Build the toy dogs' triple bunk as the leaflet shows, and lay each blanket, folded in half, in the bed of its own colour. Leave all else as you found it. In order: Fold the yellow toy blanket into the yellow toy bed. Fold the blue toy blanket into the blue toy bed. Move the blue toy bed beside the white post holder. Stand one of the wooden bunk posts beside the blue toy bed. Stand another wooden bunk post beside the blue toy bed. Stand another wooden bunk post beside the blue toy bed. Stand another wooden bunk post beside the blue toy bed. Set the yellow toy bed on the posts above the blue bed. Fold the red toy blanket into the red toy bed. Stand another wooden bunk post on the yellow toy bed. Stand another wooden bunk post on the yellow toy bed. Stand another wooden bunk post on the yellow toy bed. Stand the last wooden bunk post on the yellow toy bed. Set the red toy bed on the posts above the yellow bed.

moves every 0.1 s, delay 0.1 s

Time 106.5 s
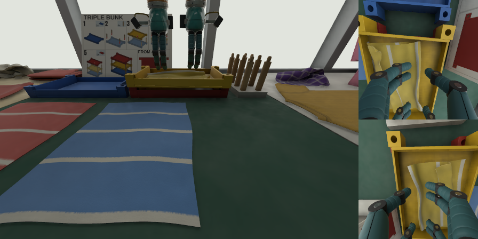C532 R514515369500600505499505400028t500477645i512522646m488522646e556458305 L487515369500600505501495600026t500522645i512479646m488478646e442456306 E500532

R500507500t500499501 L500507500
R500507500t500498501 L500508500
R500507499 L500507500
R501507499 L500506500
R501506500 L500505500
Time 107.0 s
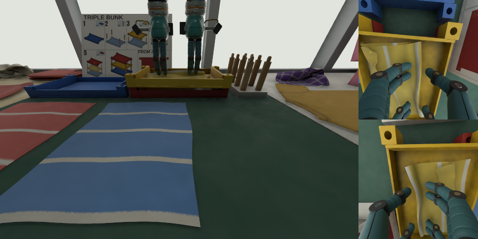C532 R514519369500600505499505400028t500477646i512522647m488522647e557461305 L487519369500600505501495600028t500523646i512478647m488478647e442458306 E500532

R500504500 L500504500
hold
hold
hold
R500501500t500505500i500494500m500494500 L500501500t500494500i500506500m500505500
R500502500 L500502500
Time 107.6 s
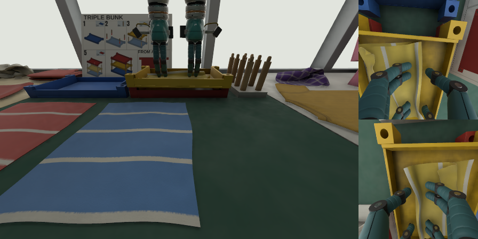C532 R514521369500600505499505400028t500477646i512522647m488522647e557462305 L487520369500600505501495600027t500523646i512478647m488478647e442459306 E500532

R500502500t500505500i500494500m500494500 Lt500494500i500506500m500505500
Rt500505500i500494500m500494500 Lt500495500i500505500m500505500
Rt500507498i500494498m500494498 Lt500494498i500505499m500505499
Rt500503500i500497500m500497500 Lt500483493i500513495m500513495
Rt500505498i500495498m500495498 Lt500477488i500518492m500518492
